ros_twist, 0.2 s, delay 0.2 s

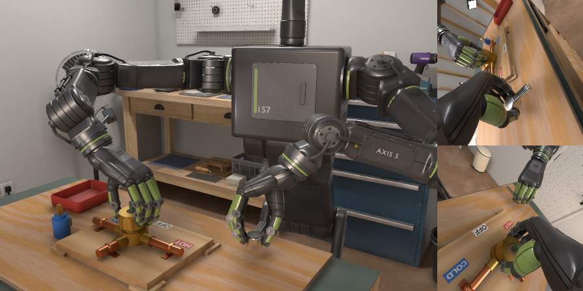R 509 -171 82, 1 0 -100, -15 99 0, 49, tips 15 16 124, 21 79 125, 4 81 125, -13 72 122, -28 75 109. L 454 51 52, 33 3 -94, -10 100 0, 25, tips 15 -28 124, 21 -69 125, 4 -67 125, -12 -63 122, -28 -65 109. Base. Camera 1094 258 405, -89 -39 -26, -40 92 -1

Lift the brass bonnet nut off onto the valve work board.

right_twist: {linear: {x: 0.007, y: -0.002, z: 0.006}, angular: {x: -0.02, y: -0.02, z: 1.96}}
right_gripper: {position: 0.034}
right_thumb: {thumb_x: 0.000, thumb_y: 0.000, thumb_z: 0.000}
right_index: {index_x: 0.000, index_y: 0.000, index_z: 0.000}
right_middle: {middle_x: 0.000, middle_y: 0.000, middle_z: 0.000}
right_ring: {ring_x: 0.000, ring_y: 0.000, ring_z: 0.000}
right_little: {little_x: 0.000, little_y: 0.000, little_z: 0.000}
left_twist: {linear: {x: 0.000, y: 0.000, z: 0.000}, angular: {x: 0.00, y: 0.00, z: 0.00}}
left_gripper: {position: 0.010}
left_thumb: {thumb_x: 0.000, thumb_y: 0.000, thumb_z: 0.000}
left_index: {index_x: 0.000, index_y: 0.000, index_z: 0.000}
left_middle: {middle_x: 0.000, middle_y: 0.000, middle_z: 0.000}
left_ring: {ring_x: 0.000, ring_y: 0.000, ring_z: 0.000}
left_little: {little_x: 0.000, little_y: 0.000, little_z: 0.000}
cmd_vel: {linear: {x: 0.000, y: 0.000}, angular: {z: 0.00}}
